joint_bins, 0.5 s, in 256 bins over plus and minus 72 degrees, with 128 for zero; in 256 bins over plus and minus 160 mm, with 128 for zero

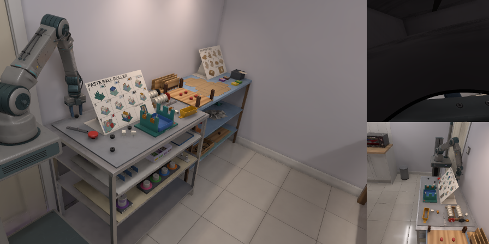R joints -23 49 9 108 -17 24 -37, 479 243 38, 0 0 -100, 99 -15 0, 41. Torso joints 595. Base. Camera -294 -1007 804, 74 47 -48, 58 -81 12

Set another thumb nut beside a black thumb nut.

128 130 128 127 128 127 128 3 128 128 128 128
